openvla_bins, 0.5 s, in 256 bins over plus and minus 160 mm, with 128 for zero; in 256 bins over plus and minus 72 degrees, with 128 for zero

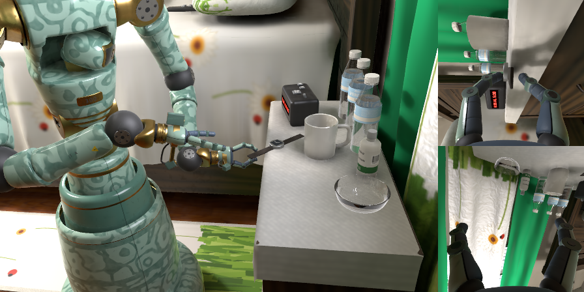R -3 -10 714, 97 12 21, -18 -25 95, 83, tips 0 -56 93, 0 55 93. L 93 23 1009, 99 -7 8, 2 87 49, 18, tips 0 14 97, 0 -15 97. Camera 526, -7 -87 -49

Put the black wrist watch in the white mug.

128 128 128 128 128 128 255 128 128 128 128 128 128 128 128 128 128 128 128 3 128 122 128 128 133 128
